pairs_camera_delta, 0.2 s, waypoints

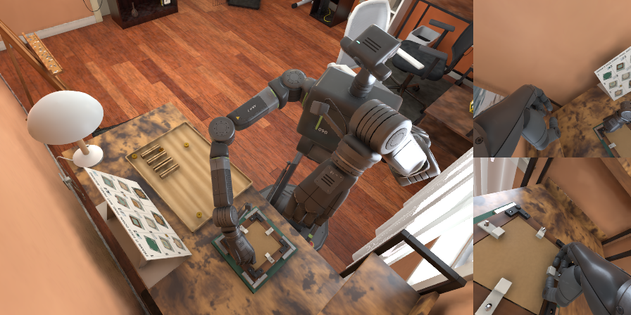R 23 377 1101, -10 60 79, 67 62 -39, 12, tips 17 28 107, 17 67 107, 7 43 74, -10 41 63, -22 40 58. L 129 107 586, -8 59 80, 75 -50 44, 6, tips 17 -32 106, 18 -62 108, 6 -43 74, -10 -41 66, -22 -39 59. Base. Camera 1145, 8 -59 -81

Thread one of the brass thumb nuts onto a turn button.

R: position x=+0 y=-3 z=-4 thumb thumb_x=+0 thumb_y=+0 thumb_z=+0 index index_x=+0 index_y=+0 index_z=+0 middle middle_x=+0 middle_y=+0 middle_z=+0 ring ring_x=+0 ring_y=+0 ring_z=+2 little little_x=+1 little_y=+0 little_z=+1 | L: position x=+0 y=+0 z=+0 grip=-1 thumb thumb_x=+0 thumb_y=+0 thumb_z=+1 index index_x=+0 index_y=+0 index_z=+0 middle middle_x=+0 middle_y=+0 middle_z=+0 ring ring_x=+0 ring_y=+0 ring_z=+0 little little_x=+0 little_y=+0 little_z=+0 | base forward=+0 left=+0 turn_left=+0.0
